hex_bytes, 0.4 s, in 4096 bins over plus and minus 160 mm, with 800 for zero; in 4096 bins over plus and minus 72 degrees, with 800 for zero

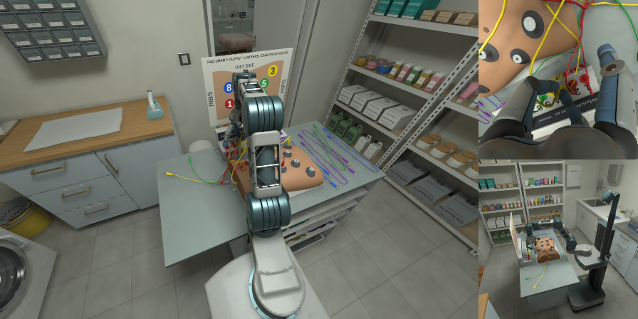R 9 525 678, 0 100 0, -63 0 78, 4, tips 0 -11 157, 98 0 155, 0 13 157, -98 0 156. Base. Camera 1570, 0 71 70, 100 0 0

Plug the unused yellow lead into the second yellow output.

4EA8D47DD80880374BFFF800800800800800800800800800800800800800800800
